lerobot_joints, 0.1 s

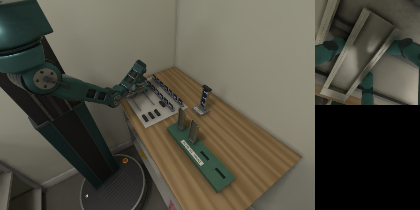R joints -102 34 72 35 -86 123, -88 492 877, 0 0 -100, 96 -29 0, 59, tips 0 -43 152, 31 18 151, -31 18 151. Torso joints 692. Base. Camera 616 -28 1551, -52 51 -69, 73 68 -5
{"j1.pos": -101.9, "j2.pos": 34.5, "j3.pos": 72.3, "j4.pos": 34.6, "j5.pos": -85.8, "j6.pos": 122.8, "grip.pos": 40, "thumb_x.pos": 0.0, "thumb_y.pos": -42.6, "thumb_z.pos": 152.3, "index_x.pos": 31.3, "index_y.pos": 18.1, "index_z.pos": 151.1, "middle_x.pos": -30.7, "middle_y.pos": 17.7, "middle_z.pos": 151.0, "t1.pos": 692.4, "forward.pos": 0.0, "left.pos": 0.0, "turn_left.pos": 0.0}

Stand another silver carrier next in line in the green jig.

{"j1.pos": -101.9, "j2.pos": 34.5, "j3.pos": 72.4, "j4.pos": 34.7, "j5.pos": -85.9, "j6.pos": 122.9, "grip.pos": 29, "thumb_x.pos": 0.0, "thumb_y.pos": -25.9, "thumb_z.pos": 148.3, "index_x.pos": 20.6, "index_y.pos": 9.7, "index_z.pos": 147.8, "middle_x.pos": -20.0, "middle_y.pos": 10.3, "middle_z.pos": 147.8, "t1.pos": 692.4, "forward.pos": 0.1, "left.pos": 0.0, "turn_left.pos": 0.0}
